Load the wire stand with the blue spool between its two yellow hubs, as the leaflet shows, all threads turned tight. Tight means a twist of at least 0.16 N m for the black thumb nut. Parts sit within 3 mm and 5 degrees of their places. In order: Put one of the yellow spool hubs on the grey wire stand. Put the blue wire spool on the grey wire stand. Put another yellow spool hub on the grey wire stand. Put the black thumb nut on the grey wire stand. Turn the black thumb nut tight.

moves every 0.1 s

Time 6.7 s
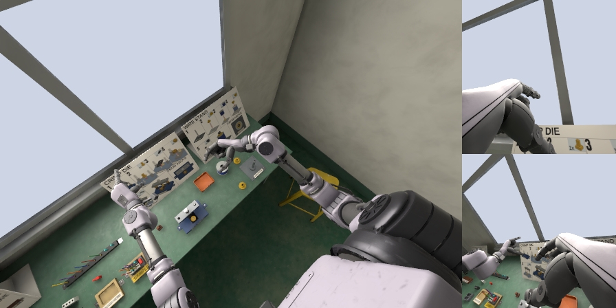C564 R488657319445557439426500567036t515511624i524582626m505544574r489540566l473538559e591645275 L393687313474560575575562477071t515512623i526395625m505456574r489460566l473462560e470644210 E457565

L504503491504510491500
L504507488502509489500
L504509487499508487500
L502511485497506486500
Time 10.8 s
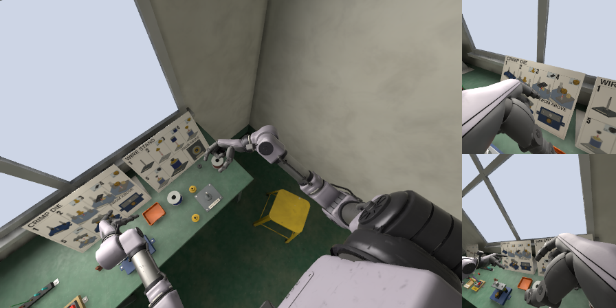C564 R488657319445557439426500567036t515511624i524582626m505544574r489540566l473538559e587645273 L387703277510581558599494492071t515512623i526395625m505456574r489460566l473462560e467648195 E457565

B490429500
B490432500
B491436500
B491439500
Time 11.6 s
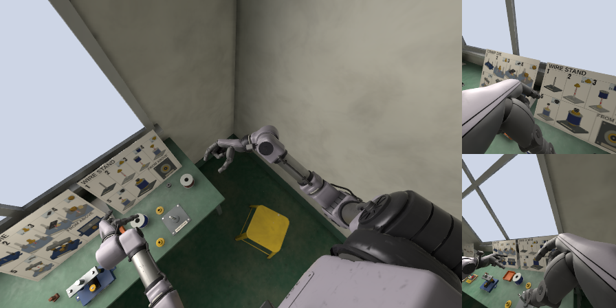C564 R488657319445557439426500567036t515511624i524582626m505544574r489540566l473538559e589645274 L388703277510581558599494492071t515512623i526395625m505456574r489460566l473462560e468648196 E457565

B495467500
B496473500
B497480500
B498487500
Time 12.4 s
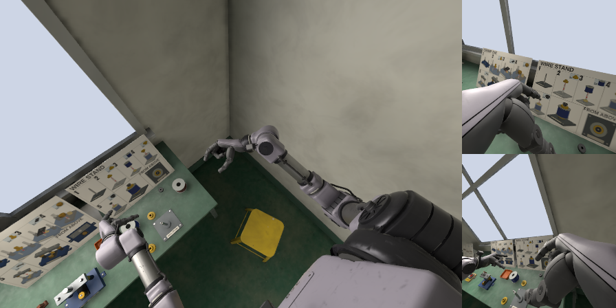C564 R488657319445557439426500567036t515511624i524582626m505544574r489540566l473538559e591645275 L387703277510581558599494492071t515512623i526395625m505456574r489460566l473462560e470648197 E457565

hold
E507500
E528498
E561496
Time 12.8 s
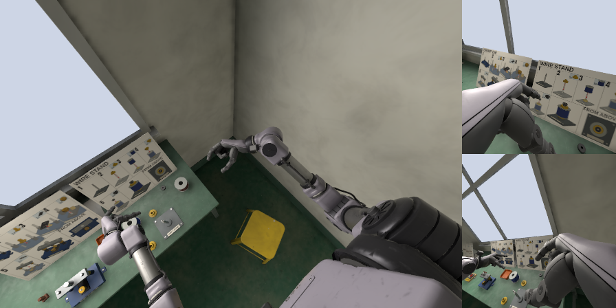C564 R491657319443557441428500570036t515511624i524582626m505544574r489540566l473538559e592645272 L389703281512581558599494488071t515512623i526395625m505456574r489460566l473462560e469648199 E459565

E593494
E616493
E620492
E607493
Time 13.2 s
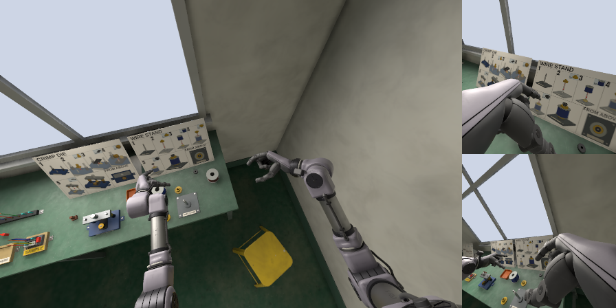C562 R531657315422557476471500596036t515511624i524582626m505544574r489540566l473538559e597645225 L424703330538581545581494442071t515512623i526395625m505456574r489460566l473462560e454649219 E488563

E579495
hold
hold
hold
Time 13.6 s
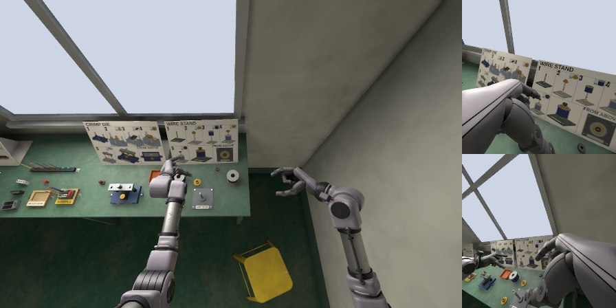C562 R547658307418557493491500600036t515511624i524582626m505544574r489540566l473538559e593645205 L445703344547581536568494427071t515512623i526395625m505456574r489460566l473462560e452649230 E500562

hold
hold
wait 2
L500494500
L500489500
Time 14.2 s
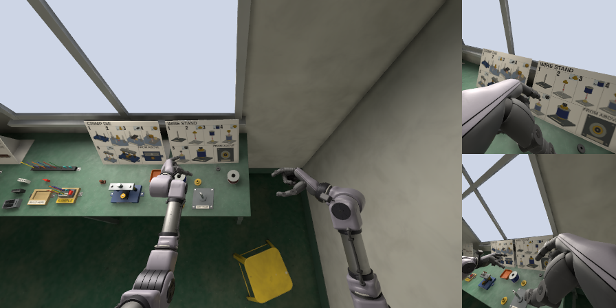C562 R547658307418557493492500600036t515511624i524582626m505544574r489540566l473538559e592645205 L445702345547581536567494426071t515512623i526395625m505456574r489460566l473462560e452649230 E500562

L500487500
L500489500
L500494500
hold
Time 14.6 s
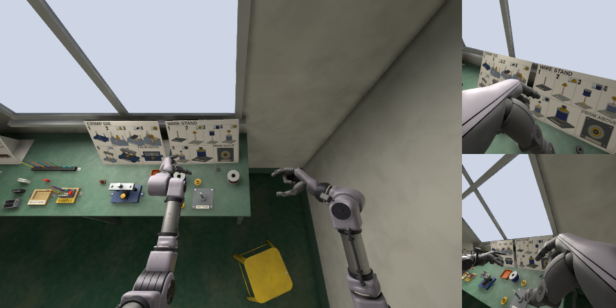C562 R547658307418557493492500600036t515511624i524582626m505544574r489540566l473538559e592645205 L445698345547581536567494426071t515512623i526395625m505456574r489460566l473462560e452649229 E500562

hold
R500501500 L500501500
R500505500e500505500 L500504500e500505500
R500510500e500511500 L500510500e500511500
R500515500e500516500 L500515499e500517499
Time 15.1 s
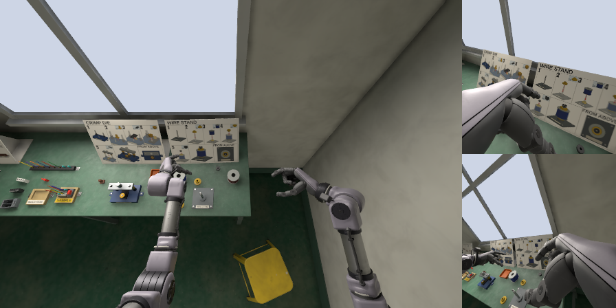C562 R547658307418557493492500600036t515511624i524582626m505544574r489540566l473538559e592644205 L445698345547581536567494426071t515512623i526395625m505456574r489460566l473462560e452648229 E500562

R500519500e500519500 L500519499e500519500
R500524500e499521499 L500524500e500521500
R500526500e498522499 L500526500e500521501
R500524500e499522499 L500524500e500521501
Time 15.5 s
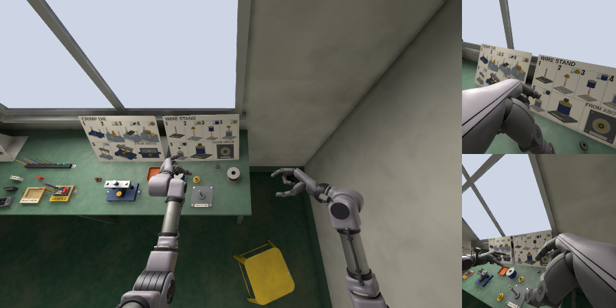C562 R547659307418557493492500600036t515511624i524582626m505544574r489540566l473538559e592644205 L445700345547581536567494426071t515512623i526395625m505456574r489460566l473462560e452648229 E500562

R500522500e499521500 L500522500e500520500
R500520500e500520500 L500520501e500520500
R500520500e500520500 L500520500e500520500
R500519500e501520500 L500519500e500520500
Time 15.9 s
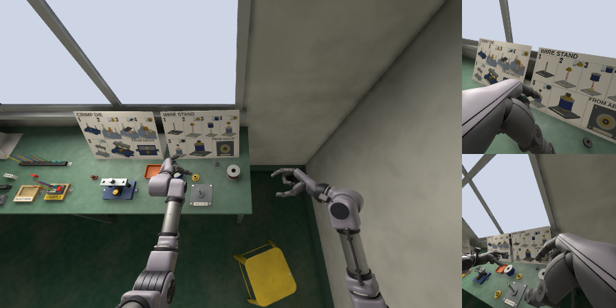C562 R547660307418557493491500600036t515511624i524582626m505544574r489540566l473538559e592644205 L445700345547581536567494426071t515512623i526395625m505456574r489460566l473462560e452648229 E500562

R500521500e500521500 L500521500e500521500
R500521500e500521500 L500521500e500521500
R500521500e500521500 L500520500e500521500
R500521500e500521500 L500520500e500521500
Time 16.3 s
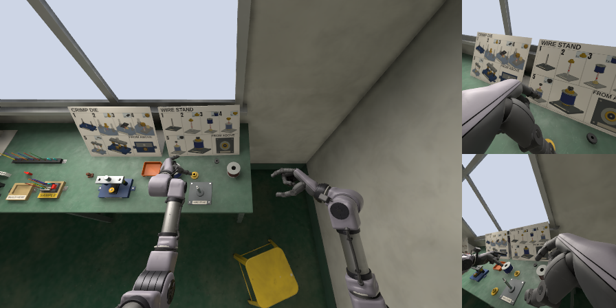C562 R547660307418557493492500600036t515511624i524582626m505544574r489540566l473538559e592645205 L445700345547581536567494426071t515512623i526395625m505456574r489460566l473462560e452649229 E500562

R500520500e500520500 L500521500e500520500
R500519500e501520500 L500520500e500520500
R500519500e501521500 L500519500e500521500
R500520500e500521500 L500520500e500521500
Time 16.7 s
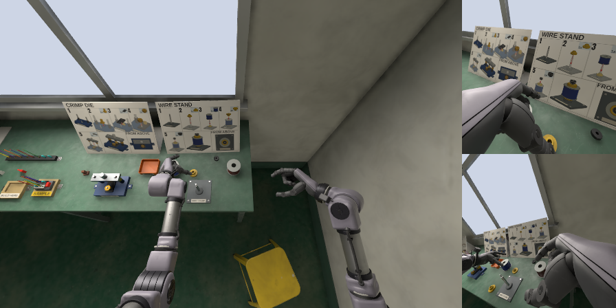C562 R547659307418557493492500600036t515511624i524582626m505544574r489540566l473538559e592645205 L445699345547581536567494426071t515512623i526395625m505456574r489460566l473462560e452649229 E500562

R500521500e500521500 L500522500e500521500
R500521500e500520500 L500521500e500520500
R500521500e500521500 L500520500e500521500
R500519500e501520500 L500518500e500521500
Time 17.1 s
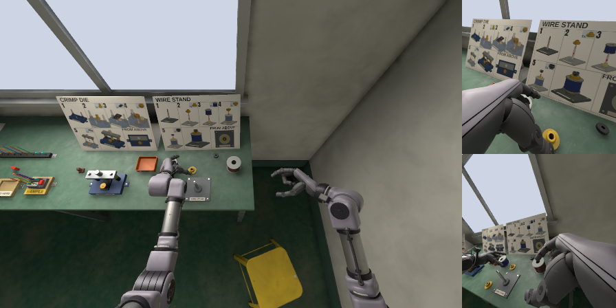C562 R547659307418557493492500600036t515511624i524582626m505544574r489540566l473538559e592644205 L445699345547581536567494426071t515512623i526395625m505456574r489460566l473462560e452648229 E500562

R500517500e502520500 L500517500e500521499
R500513500e502518501 L500513500e500519499
R500508500e502511501 L500508500e500512499
hold
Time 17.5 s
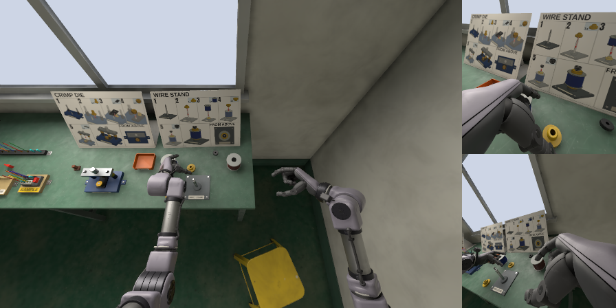C562 R547657307418557493491500600036t515511624i524582626m505544574r489540566l473538559e593645205 L445697345547581536567494426071t515512623i526395625m505456574r489460566l473462560e452649229 E500562

hold
hold
hold
L503500500t500499500i500501500
L507501500t500496501i500504501
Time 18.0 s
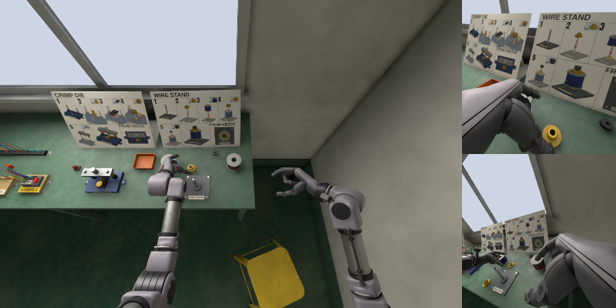C562 R547658307418557493491500600036t515511624i524582626m505544574r489540566l473538559e592645205 L445698345547581536567494426071t515512623i526395625m505456574r489460566l473462560e452649229 E500562

L508505500t500493501i499507501
L506510499t500490501i499509501
R500500500 L504512499t500489500i499511500
L503513500t500489500i499511500
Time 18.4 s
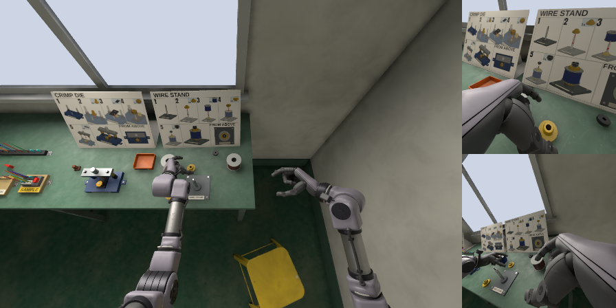C562 R547658307418557493492500600036t515511624i524582626m505544574r489540566l473538559e592645205 L448700344547581536567494426058t515503624i525404626m505456574r489460566l473462560e454649229 E500562

L503513501t500489500i499510500
L503513501t500489500i499510500
L502512502t500494500i500504500
L502512502t500496500i500504500
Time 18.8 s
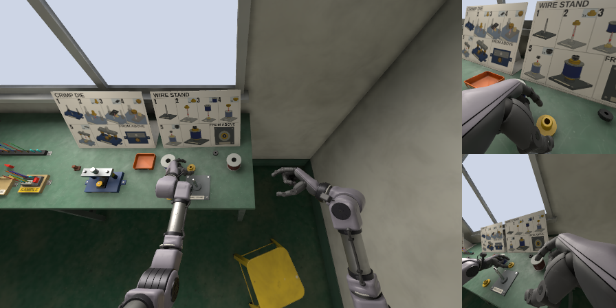C562 R547658307418557493492500600036t515511624i524582626m505544574r489540566l473538559e592645205 L449707345547581536567494426036t515489624i524418626m505456574r489460566l473462560e454648231 E500562

L503511502t499500500
L503511502t500496500i500506500m500500498r500500499l500500498
L503511502t500499500i500502500m500500501r500500501l500500499
L502510502t500497500i499504500m500500501r500500501l500500501
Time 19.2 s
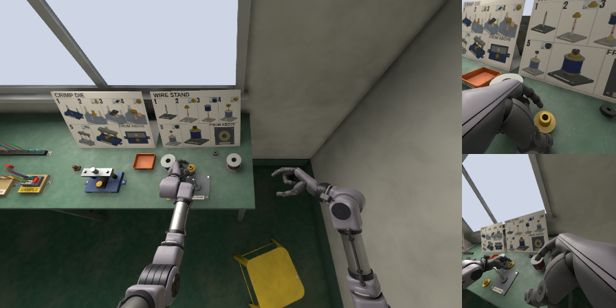C562 R547658307418557493492500600036t515511624i524582626m505544574r489540566l473538559e592645205 L451711346547581536567494426032t515486624i523422626m505456573r489460565l473462559e455648233 E500562

L502506501t500497500i500506500m500500501r500500501l500500501
Lt500496500
Lt500496500i500506500
Lt500495500i500506500
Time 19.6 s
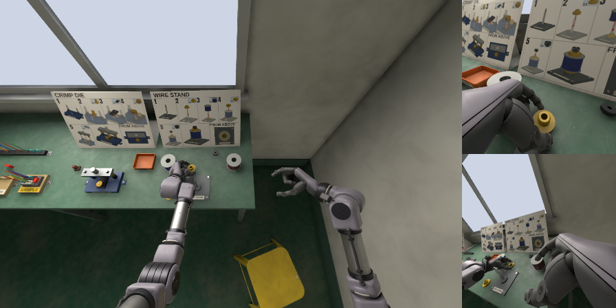C562 R547658307418557493492500600036t515511624i524582626m505544574r489540566l473538559e592645205 L451713346547581536567493426028t515485624i523428626m505456574r489460566l473462560e455647234 E500562

Li500506500
Lt500498500i500503499
L500500500t500493499i500506498m500500498r500500498l500500498
L500494500t500491499i499507498m500500497r500500497
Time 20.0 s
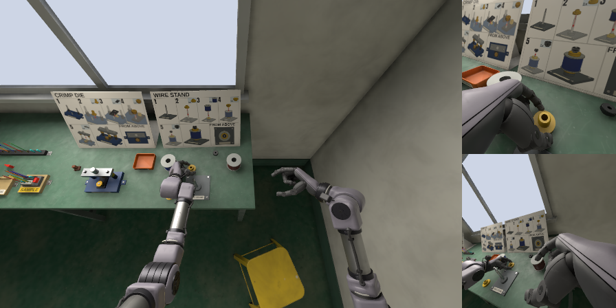C562 R547658307418557493492500600036t515511624i524582626m505544574r489540566l473538559e592645205 L451713346547581536567493426026t515485625i522431626m505456574r489460566l473462559e455647234 E500562

L500484499t500492499i499506499m500500497l500500497
L501473496500502500500t501495499i500504499m500500497r500500497
L503466492500504500500i500505499m500500497r500500497l500500498
L506458487500507500500m500500497l500499498
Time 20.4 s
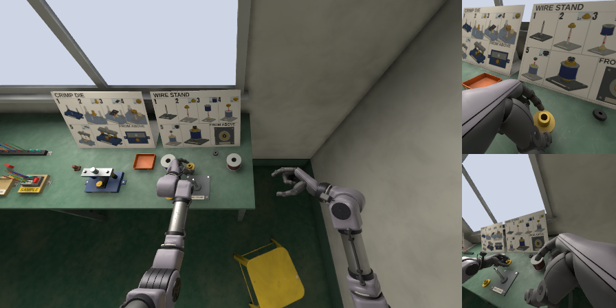C562 R547658307418557493491500600036t515511624i524582626m505544574r489540566l473538559e593645205 L451702344548581535565494425025t515484624i523430626m505456570r489460562l473462556e456649229 E500562

L508454481500511500500t501495500r500499498
L510455475500514500500
L511458471499517500500t501494500i499507499m500500499
L513472468499518499500t501492499m500500498r500499499l500499499
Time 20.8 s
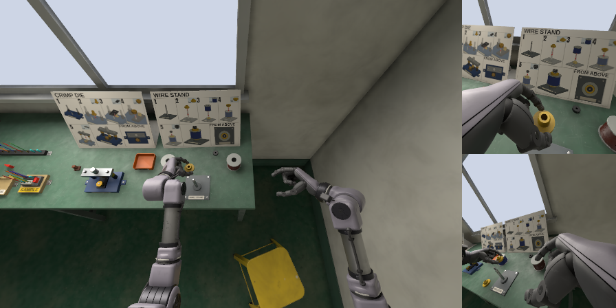C562 R547658307418557493491500600036t515511624i524582626m505544574r489540566l473538559e593645205 L456683334553581525550494414026t515484624i522430626m505456568r488459560l473462555e456650220 E500562

L513486469500518499500i499508498r500499498l500499498
L510498476500514499500m500499498
L507503484500510499500t502492499
L503503492500506500500t502493500i499507499r500500499
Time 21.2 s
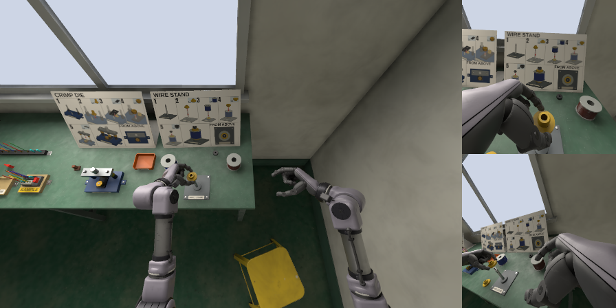C562 R547658307418557493491500600036t515511624i524582626m505544574r489540566l473538559e593645205 L460680323557581514532494405026t514484624i522431626m505455565r488458558l472461553e454651213 E500562

Lt502495500i500505499r500501500
Lm500501501r500501501l500500501
Lm500501502r500501502l500501501
L500501500499500499500
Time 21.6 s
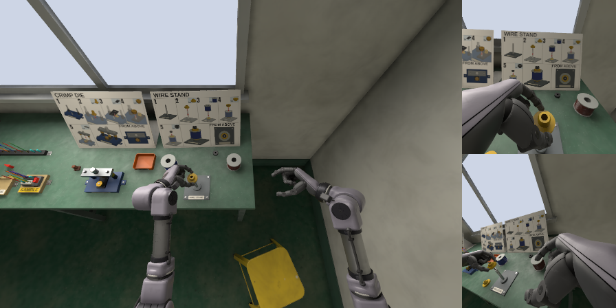C562 R547658307418557493492500600036t515511624i524582626m505544574r489540566l473538559e592645205 L460681322557581513530494405026t515484625i522431626m505456566r488459559l473461553e453652213 E500562

L500506501
L500511501499500499500
L500515501
L500518500499500500500
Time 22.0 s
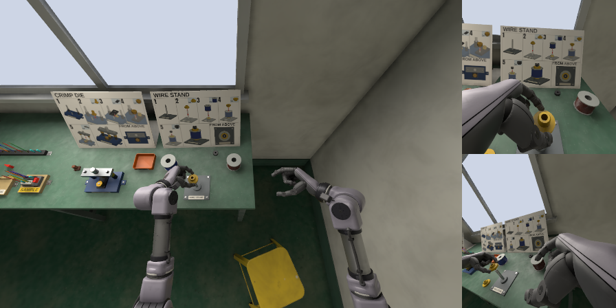C562 R547658307418557493492500600036t515511624i524582626m505544574r489540566l473538559e592645205 L461685323558580511530492405026t515484625i522431626m505456567r488459560l473461554e452652213 E500562

L500518500
L500519500
L499525500
L499531500
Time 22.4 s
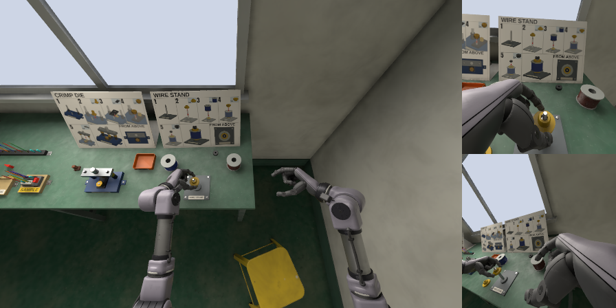C562 R547658307418557493492500600036t515511624i524582626m505544574r489540566l473538559e592645205 L461694323558580511529491405026t515484625i522431626m505456567r488459560l473461554e451652213 E500562

L500533500
L500530500
L500521500t500493499l500500501
L500512500t500495499
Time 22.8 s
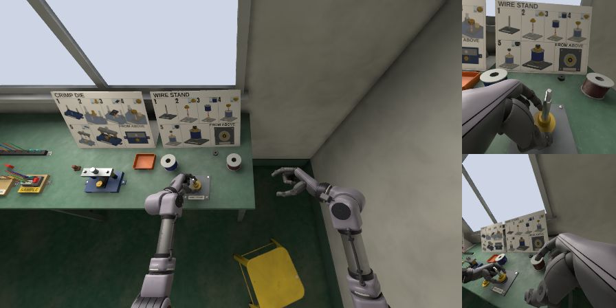C562 R547658307418557493492500600036t515511624i524582626m505544574r489540566l473538559e592645205 L461706322558580511529491405026t515484625i522431626m505456567r488459560l473462554e451652214 E500562

L500506500t500498500i500502500l500499500
Lt501501500i500499500l500500499
hold
Lt500501500i500499500
Lt500501500i500499500
Lt500503500i500497500
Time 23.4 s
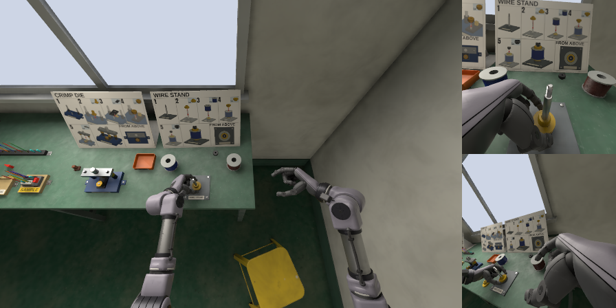C562 R547658307418557493492500600036t515511624i524582626m505544574r489540566l473538559e592645205 L460708322558581511530492405028t515486624i523429626m505456567r488459560l473461554e451652215 E500562

Lt500506500i501492500m500500502r500500502l500500502
Lt500504500i501491500m500500504r500501504l500501504
Lt500501500m500500505r500501505l500501504
Lt499498500m500500504l500501504
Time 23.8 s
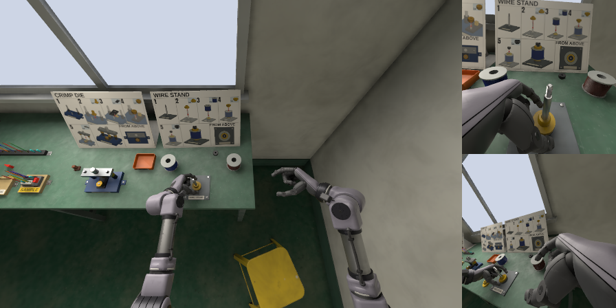C562 R547658307418557493492500600036t515511624i524582626m505544574r489540566l473538559e592645205 L461708322558581511530492405037t515491624i523420626m505456571r489460563l473462557e451652215 E500562

L497496499t500497500m500500503r500500502
L492490499t500499500i500499500r500500501
L484484501501498499500t500504500i500495500r500500501
L477480506502497498500t500508500i501492500
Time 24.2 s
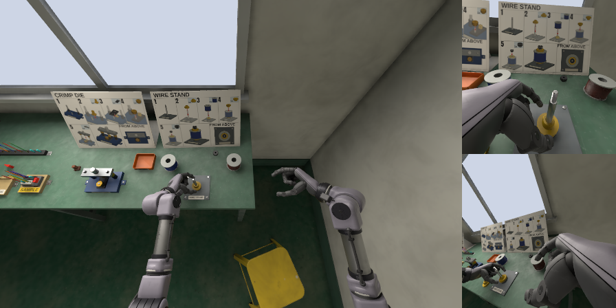C562 R547658307418557493491500600036t515511624i524582626m505544574r489540566l473538559e592645205 L457704323558580512531492405037t515489624i524418626m505456574r489460566l473463559e448652214 E500562

L469480513504494496500t500510500i501490500
L462482520506492494500t500511500i501489500
L459485524506491493500t500510500i501490500
L458488525506490493500t500507500
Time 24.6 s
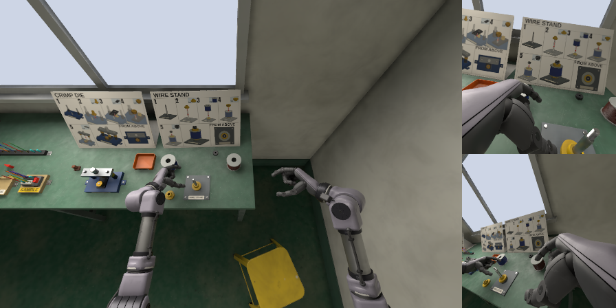C562 R547658307418557493492500600036t515511624i524582626m505544574r489540566l473538559e593645205 L442696331563574524540496408056t515502625i525405626m505456574r489460566l473463559e435650216 E500562

L457493525507489493500
L458496524507489494500
L462500522506491495500
L469502518505492495500
